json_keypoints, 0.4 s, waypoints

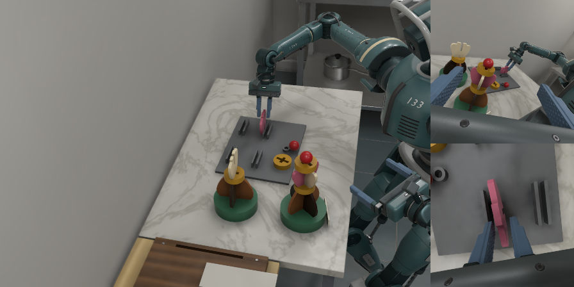R 402 -386 77, 16 27 -95, 86 -51 1, 24. L 360 256 318, 27 -96 -7, -94 -28 18, 110. Base. Camera 931 1029 1206, -18 -75 -64, -96 29 -7
{"right": {"points": [382.5, -418.1, 191.5, 383.3, -375.1, 77.3, 420.9, -397.2, 77.6]}, "left": {"points": [328.0, 371.5, 326.4, 298.8, 238.3, 329.8, 421.5, 274.1, 306.2]}, "base": [0.0, 0.0, 0.000]}

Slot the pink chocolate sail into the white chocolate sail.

{"right": {"points": [382.3, -418.0, 181.5, 383.3, -375.0, 67.3, 420.8, -397.3, 67.6]}, "left": {"points": [328.2, 371.8, 326.3, 298.9, 238.6, 329.8, 421.7, 274.4, 306.2]}}
